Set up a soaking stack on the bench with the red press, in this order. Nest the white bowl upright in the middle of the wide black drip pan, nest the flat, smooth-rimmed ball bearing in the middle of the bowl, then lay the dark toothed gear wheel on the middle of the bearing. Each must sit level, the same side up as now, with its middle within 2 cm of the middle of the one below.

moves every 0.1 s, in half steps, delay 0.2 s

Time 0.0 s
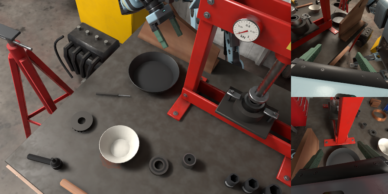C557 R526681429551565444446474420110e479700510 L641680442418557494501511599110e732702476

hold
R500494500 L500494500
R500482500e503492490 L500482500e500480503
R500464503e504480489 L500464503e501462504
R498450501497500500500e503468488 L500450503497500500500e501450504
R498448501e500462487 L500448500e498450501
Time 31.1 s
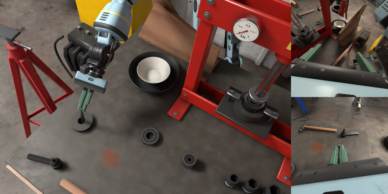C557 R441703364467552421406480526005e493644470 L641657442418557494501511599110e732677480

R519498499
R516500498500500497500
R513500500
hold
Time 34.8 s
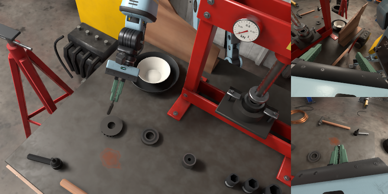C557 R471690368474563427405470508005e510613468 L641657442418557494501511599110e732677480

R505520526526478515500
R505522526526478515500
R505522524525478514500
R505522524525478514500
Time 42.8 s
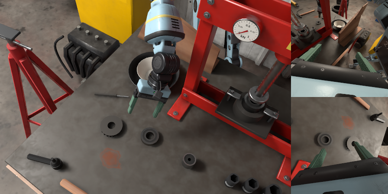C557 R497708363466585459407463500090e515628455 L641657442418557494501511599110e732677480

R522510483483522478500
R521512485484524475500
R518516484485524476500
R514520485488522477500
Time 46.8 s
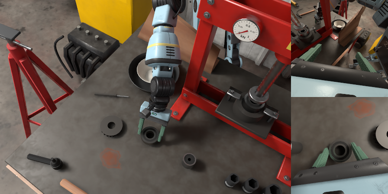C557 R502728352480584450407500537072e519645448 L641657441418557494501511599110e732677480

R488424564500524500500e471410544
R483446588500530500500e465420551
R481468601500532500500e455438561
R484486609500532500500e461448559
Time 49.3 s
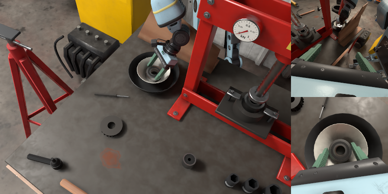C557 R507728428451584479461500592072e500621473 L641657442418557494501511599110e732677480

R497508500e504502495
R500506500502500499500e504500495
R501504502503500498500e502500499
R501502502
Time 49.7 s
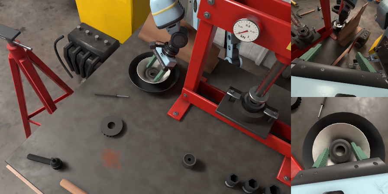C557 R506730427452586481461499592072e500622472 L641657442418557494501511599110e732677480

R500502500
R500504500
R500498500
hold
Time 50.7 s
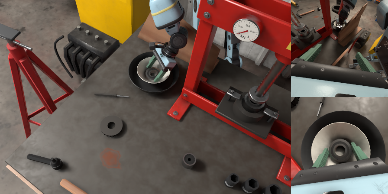C557 R506731428453586481461499592072e500622472 L641657442418557494501511599110e732677480

hold
hold
hold
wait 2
R504478502
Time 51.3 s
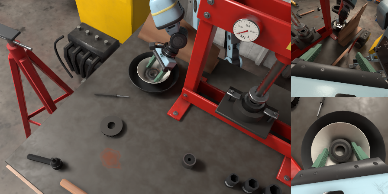C557 R506731427453586481461499592074e500622472 L641657442418557494501511599110e732677480

R506454501
R503430490498496501500
R492422479498492504500e506450535
R468430454498482507500e505460531
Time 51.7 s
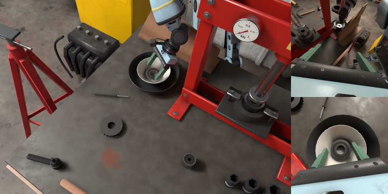C557 R507722427453586480460499592076e499617476 L641657442418557494501511599110e732677480

R449448431496474508500e499480523
R436472418494470509500e493500510
R430486415492470509500e490514500
R430494412492468509500e488522494
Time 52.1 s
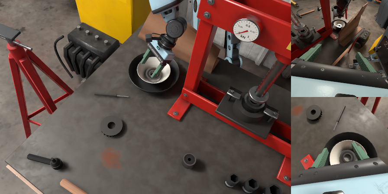C557 R497711414453583470445499584076e500612481 L641657442418557494501511599110e732677480

R432496411492468509500e487528490
R433494410490468510500e489532486
R435494409489466508500e492532483
R439500408488466507500e495538476
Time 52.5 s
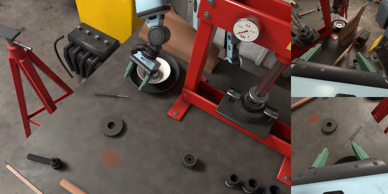C557 R482709395456577454427499569076e497617479 L641657442418557494501511599110e732677480

R442504408488466507500e501542467
R450516420489468506500
R463528433488472504500
R474536452490478503500
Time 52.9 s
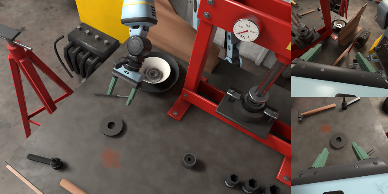C557 R470710376466571439413500549076e498626472 L641657442418557494501511599110e732677480

R483536470494486502500
R494524485
hold
hold
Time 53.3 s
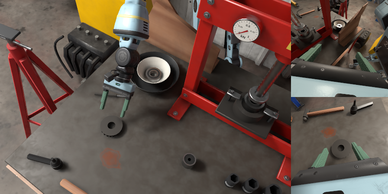C557 R466717369472568432408500538076e499634466 L641657442418557494501511599110e732677480

R498500501
hold
R499502498500500500534
R499510496
R498520494
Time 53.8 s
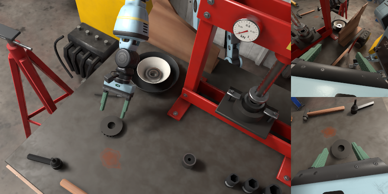C557 R466717369472568432408500539076e499634466 L641657442418557494501511599110e732677480

R497530490
R495534486
R494540485
R492542486e539530456
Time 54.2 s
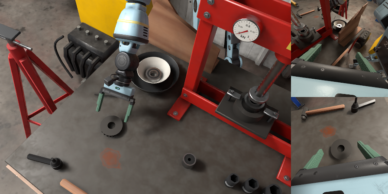C557 R466721367472568432408500539110e501639463 L641657442418557494501511599110e732677480

R493538488e547526450
R498530487500500500500e541528462
R496526491
R497518492
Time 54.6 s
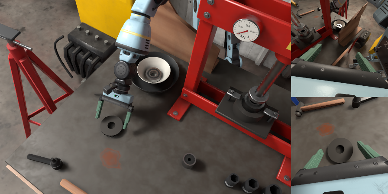C557 R464730364472568432408500538110e509646454 L641657442418557494501511599110e732677480

hold
hold
hold
R498500501500500500460
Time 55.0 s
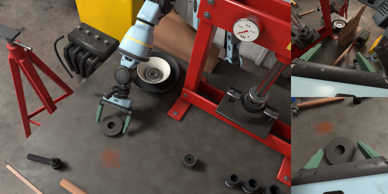C557 R464733363472568432408500538110e512648452 L641657442418557494501511599110e732677480

R498500501500500500460
R500500500500500500460
R500500500500500500460
R500500500500500500490
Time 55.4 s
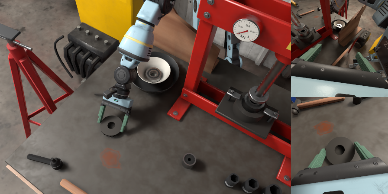C557 R464733363472568432408500538090e512648452 L641657442418557494501511599110e732677480

R500500500500500500490
R500500500500500500490
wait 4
R500484500
R501466502
R505438504498496501500
R512420513498490501500
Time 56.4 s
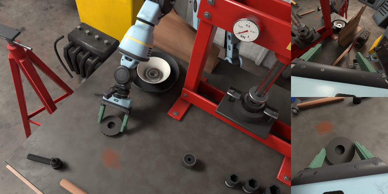C557 R464732363472569433408500538090e512645452 L641657441418557494501511599110e732677480

R523412531500480500500
R534418549499470498500
R544442567497464500500
R554466577498462501500e429454600
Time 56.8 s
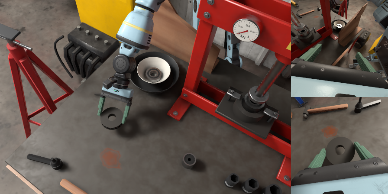C557 R467716368479569430404500528090e507628461 L641657441418557495501511599110e732677480

R561484582500460500500e440470594
R565492584499460498500e455476583
R566496586499460498500
R564494587498460501500
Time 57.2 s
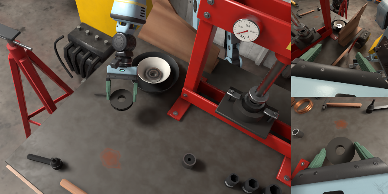C557 R479710385500569427400500501090e494620481 L641657442418557494501511599110e732677480

R563496588498460501500
R564498590499462498500
R565500591500462500500
R563502588500462500500
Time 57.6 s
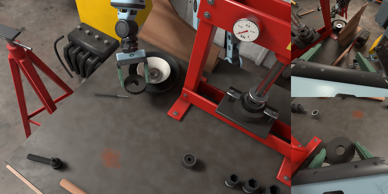C557 R492710403521568430404500472090e492614493 L641657442418557495501511599110e732677480

R556512578499464498500
R546524565499468498500
R535536547500476500500
R524542532500484500500
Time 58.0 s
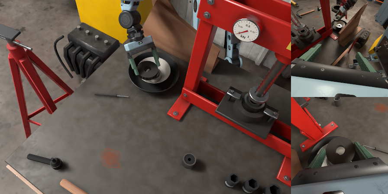C557 R504713421538568438415501448090e492611498 L641657442418557494501511599110e732677480

R514540519
R506530508
R502514503
R501502502
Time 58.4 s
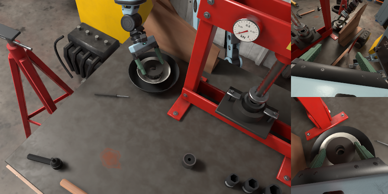C557 R509722427544568442420501440090e488618498 L641657442418557494501511599110e732677480

hold
hold
hold
R501500502
R501504502
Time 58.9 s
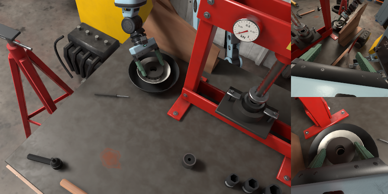C557 R509723427544568442420501440090e488618498 L641657442418557494501511599110e732677480

R502506503
R501504502
R501504502
R501504502
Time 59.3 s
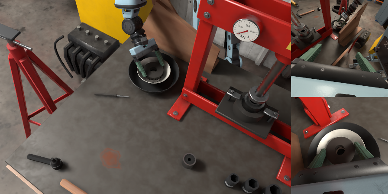C557 R509725427544568442420501440090e487620498 L641657442418557494501511599110e732677480

R501504502
R500502500
R500502500
hold
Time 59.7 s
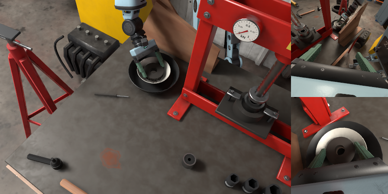C557 R509727427544568442420501440090e486622498 L641657442418557494501511599110e732677480

R501500502
R501502502
R500496500
hold
R500496500
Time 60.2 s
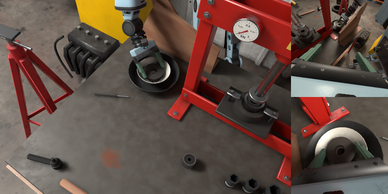C557 R509727427544568442420501440090e486622498 L641657442418557494501511599110e732677480

hold
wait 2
R500500500498500501510
R500500500498500501505
hold
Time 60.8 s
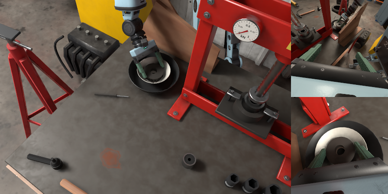C557 R509727427544568442420500440094e486622498 L641657442418557494501511599110e732677480

hold
hold
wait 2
R496482508
R491460514
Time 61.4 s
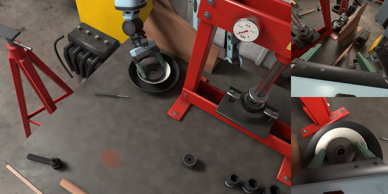C557 R509727427544568441420500440095e486622498 L641657442418557494501511599110e732677480

R489440518
R485428521
R484424522
R484430522
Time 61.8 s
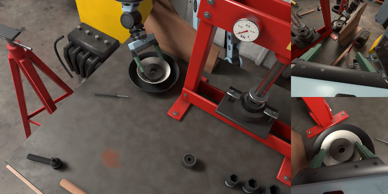C557 R507715431544568441420500440095e492610500 L641657442418557494501511599110e732677480

R486442518
R491456512
R495476506
hold
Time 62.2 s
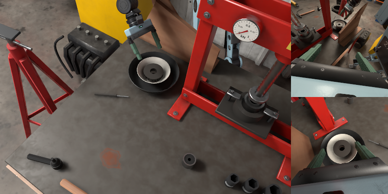C557 R504702435544568441420500440095e500599502 L641657442418557494501511599110e732677480

R500500500
hold
hold
hold
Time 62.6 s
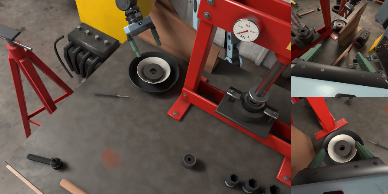C557 R504701435544568442420500440095e501598502 L641657442418557494501511599110e732677480

hold
hold
hold
hold
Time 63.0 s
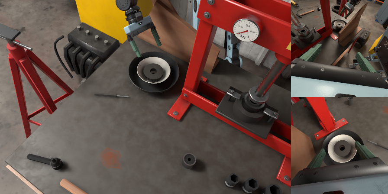C557 R504701435544568441420500440095e501598502 L641657442418557494501511599110e732677480

hold
hold
hold
hold
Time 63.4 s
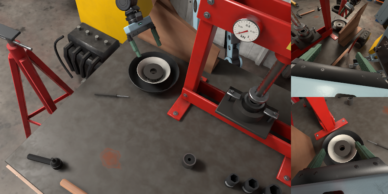C557 R504701435544568441420500440095e501598502 L641657442418557494501511599110e732677480

done
